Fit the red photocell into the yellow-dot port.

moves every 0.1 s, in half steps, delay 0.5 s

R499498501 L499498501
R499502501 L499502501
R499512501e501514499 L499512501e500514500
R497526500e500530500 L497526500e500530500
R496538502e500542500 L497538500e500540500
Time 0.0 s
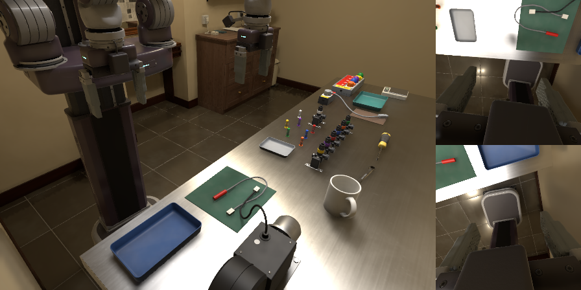C533 R447563381500600500428499431094e406458412 L525561433499600500428500430094e483461467

R499548501e503544497 L499546501e503544497
R499552501e507546495 L499550501e504546496
R499546501e503544497 L499546501e501544499
R499538501e500542500 L497540500e500542500
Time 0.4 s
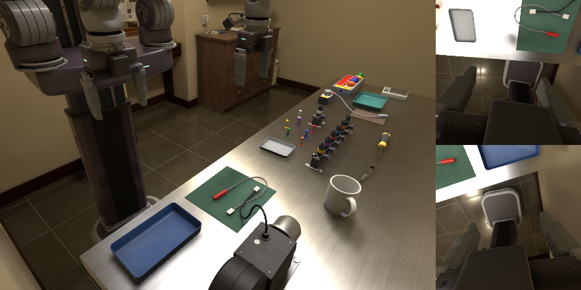C533 R447565381499600500428499431094e406459412 L525564433499600500428500430094e483463467

R497536500e499540501 L496538502e500542500
R497538500e500542500 L497538503e500542500
R499542501e501544499 L499540501e500544500
R499544501e501544499 L499542501e501544499
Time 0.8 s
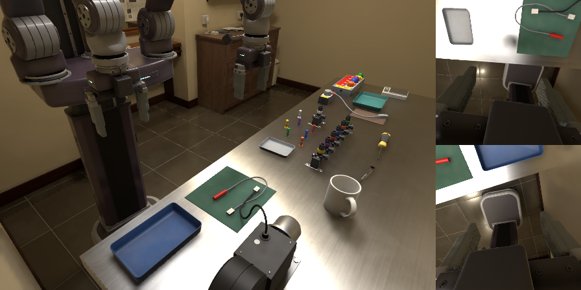C533 R447575381499600500428499431094e407468411 L525574433499600500428500430094e483472467

R499542501e500542500 L499540501e501542499
R499536501e499540501 L499536501e500540500
R499536501e500540500 L497538500e500542500
R497534500e499540501 L497534500e499540501
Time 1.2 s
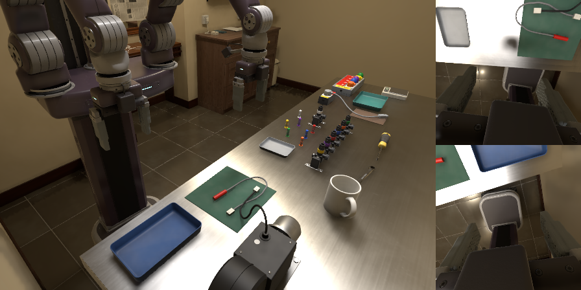C533 R447584381499600500428499431094e406477411 L525583433499600500428500430094e483481467

R497524500e494534503 L499524501e496534504
R499510501
hold
hold
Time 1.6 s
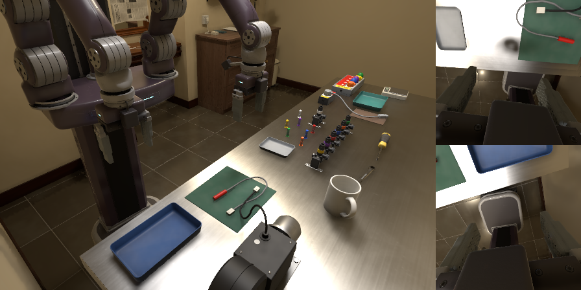C533 R447593381499600500428499431094e406486411 L525592433499600500428500430094e483490467

hold
hold
L497502494497506497500
L494506489496514496500
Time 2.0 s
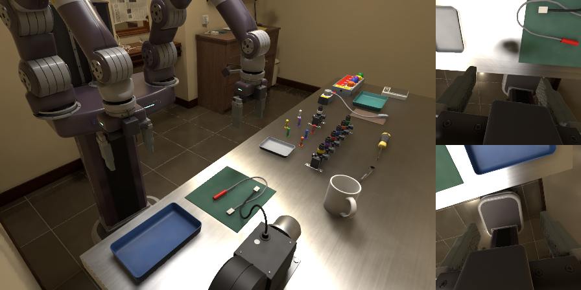C533 R447597381500600500428499431094e405493412 L525596433499600500428500430094e482497467

L492510482494520495500
L491512478491524492500
L489514474488528492500
L487516472488532492497
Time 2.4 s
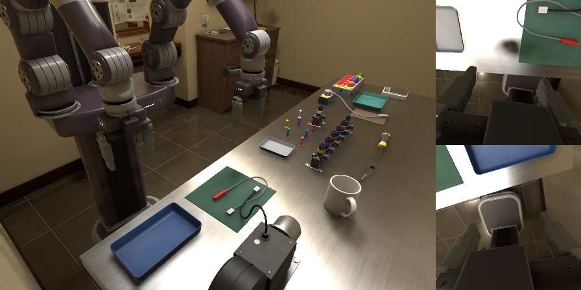C533 R447598381499600500428499431094e406493412 L525596433499600500428500431094e483496467

L489516471488532492500
L487516469487532493495
L486516471486534495500
L487516472486534495495
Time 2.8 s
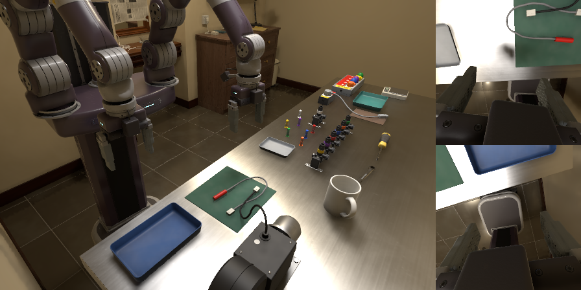C533 R447598381499600500428499431094e406493412 L524599428504600494418500443094e482496466

L487518472484532496500
L486518471484532496495
L486518471486532498500
L486518471484534499494
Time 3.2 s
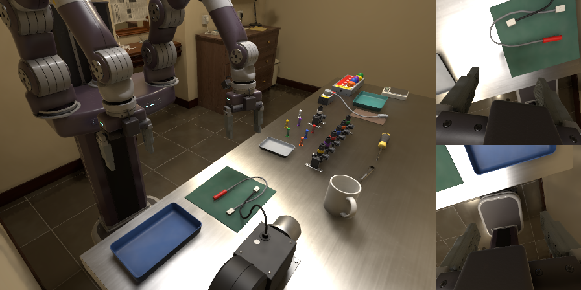C533 R447598381499600500428499431094e406493412 L521603422506599484407500465086e481497465

L485518472483534501500
L485520475485532502495
L485520475485532502500
L485520475485534502495
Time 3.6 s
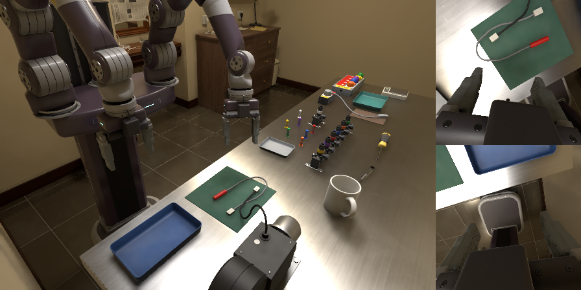C533 R447598381499600500428499431094e406493412 L519607415504596473401500489076e482500463

L485520475485534505500
L483522477485532505495
L485522478485532505500
L484522479486534506495
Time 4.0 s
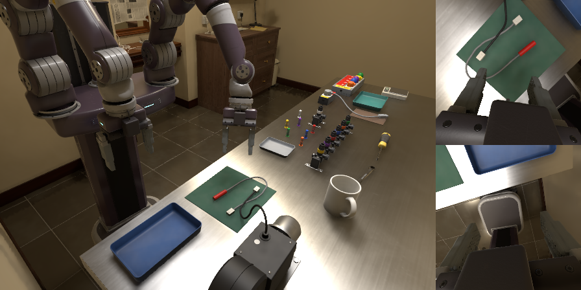C533 R447598381500600500428499431094e406493412 L516612409495593463401500513065e485504461

L485524481488534508500
L485526484486532509496
L485526486486532509500
L487526488488532508500
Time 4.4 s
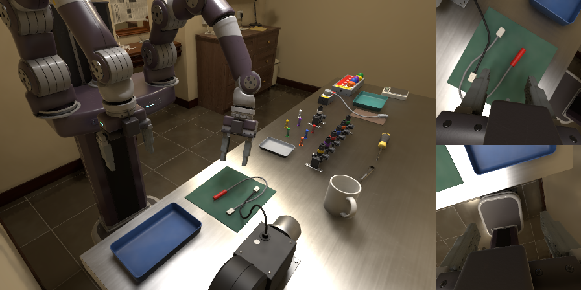C533 R447598381500600500428499431094e406493412 L513617404482588456407500537055e489511459

L490524491490528507500
L491524495493522507500
L494528495494512503500
L496530496
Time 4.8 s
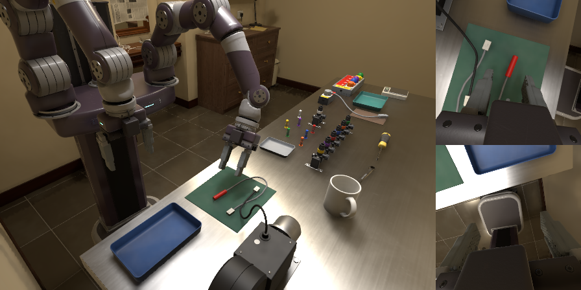C533 R447598381500600500428499431094e406493412 L510622400466582454419500559046e495520456

L496518499
L499504501500500500500
L499498501
hold
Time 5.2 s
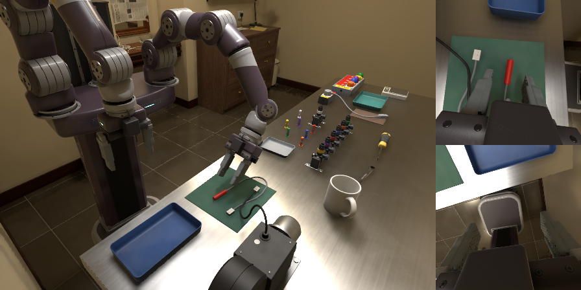C533 R447598381500600500428499431094e406493412 L508628398453577457432500574046e500531452

hold
hold
hold
L497496503
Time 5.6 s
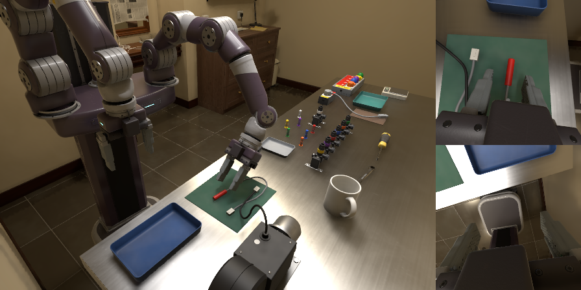C533 R447598381500600500428499431094e406493412 L508631397453577457433500574046e501535451

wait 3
L491510498500500500497
L484520494500498500487
L487526493
L494524497499498501495
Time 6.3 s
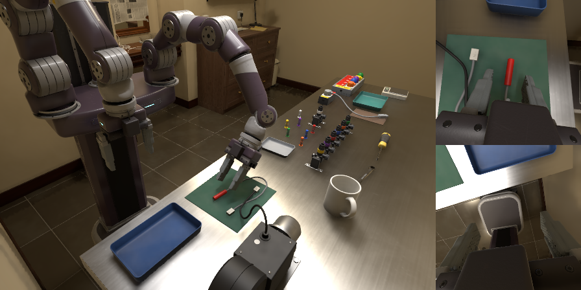C533 R447598381499600500428499431094e406493412 L508631397453577457433500574046e501534451

L497520500
L497514503500500500500
L499506501
hold
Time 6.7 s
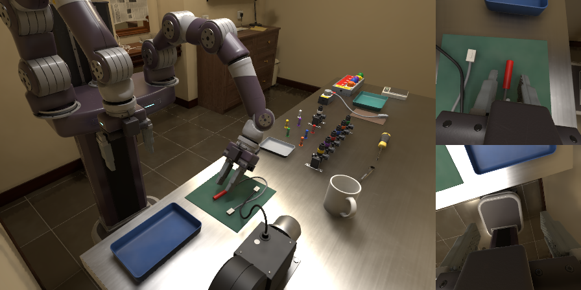C533 R447598381499600500428499431094e406493412 L506634396453577457432500574033e500536450

L497498500
L497498500500500500472
hold
hold
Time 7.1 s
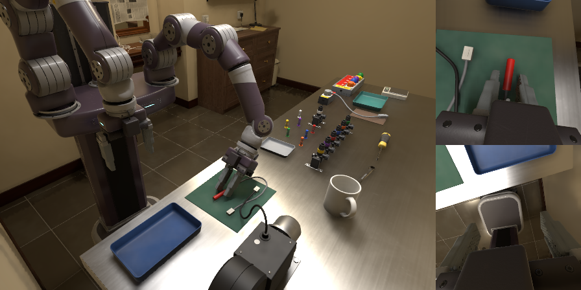C533 R447598381499600500428499431094e406493412 L506639396452576456432500573028e501540450

hold
hold
hold
R487496502 L507478501
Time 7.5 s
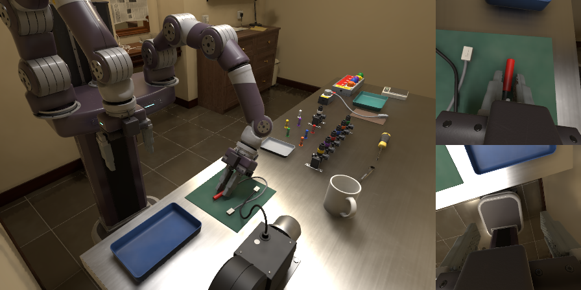C533 R447598381499600500428499431094e406493412 L505639396452576456432500574012e501540449

R475492504 L516458501500498500500
R462486506 L521446500500490500500
R455484505 L524442498500480500500
R448482504 L527438495500472500500
R444482505 L529436492500466500500
R448484507 L531436490500462500500
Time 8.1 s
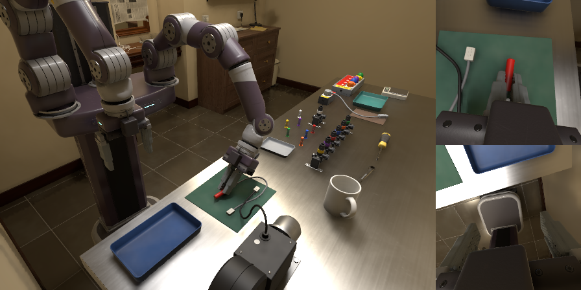C533 R444597382500600500428500431094e404492413 L507635396453576456432500573011e501537450

R455486505 L529434489500462500500
R468488503e483486509 L528434487500464500500e488474510
R476490502 L525434482499464499500
R487496502 L520436475499462499500
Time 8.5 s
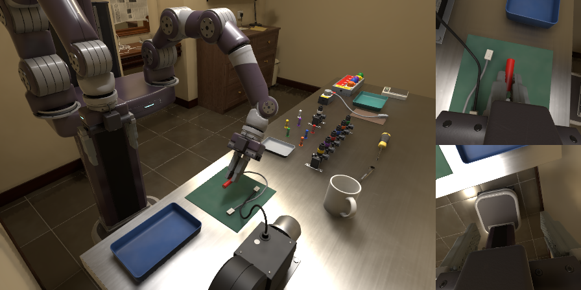C533 R435594382500600500428500431094e398489415 L512624395461577449421500561011e500529453

L511440467500462500500
L499448456500462500500
R497498500 L489460450499462499500
L476476446499462499500
